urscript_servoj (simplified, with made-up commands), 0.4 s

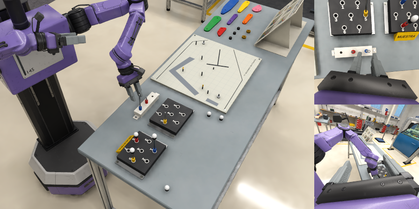R joints 137 43 82 138 69 17 32, 302 107 1195, 22 94 -25, 91 -11 40, 94. L joints 117 69 59 131 49 81 41, 466 240 897, 40 0 -92, -1 -100 0, 30. Torso joints 686. Base. Camera 1196 -322 1869, -48 46 -75, 69 72 0
right: servoj([2.3917, 0.7567, 1.4369, 2.4046, 1.2074, 0.2912, 0.5598])
right: rq_move(0)
left: servoj([2.0435, 1.2111, 1.0308, 2.2926, 0.8523, 1.4185, 0.7163])
left: rq_move(174)
set_torso([0.686])
set_base([0.000, 0.000, 0.0000])

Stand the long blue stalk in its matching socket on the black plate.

right: servoj([2.3811, 0.7583, 1.4407, 2.4101, 1.1829, 0.2964, 0.5740])
left: servoj([1.8798, 1.1557, 1.0392, 2.2103, 0.7695, 1.3052, 0.7916])
set_torso([0.689])
